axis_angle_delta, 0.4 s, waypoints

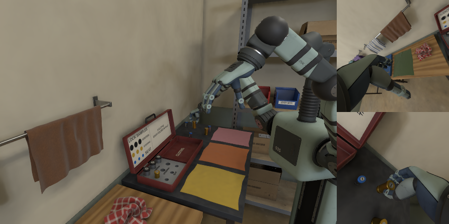R 349 -620 111, 0 0 -100, 66 -75 0, 17, tips 13 23 104, 21 53 106, 5 52 105, -8 35 47. L 520 212 472, 0 0 -100, -100 0 0, 81, tips 13 10 103, 18 -89 104, 3 -89 105, -11 -90 102. Base. Camera 734 672 616, -14 -94 -30, -99 16 -2

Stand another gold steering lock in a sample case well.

right position: 8.9 13.3 2.0; rotation: -0.01 -0.04 1.00 18.2; gripper: 0.3; thumb: 0.1 1.2 -0.3; index: -0.1 -0.8 -0.2; middle: 0.0 -0.5 -0.2; ring: 0.0 0.0 0.0
left position: 0.0 0.0 0.0; rotation: -0.69 -0.73 0.05 0.1
base: 0.0 0.0 0.0
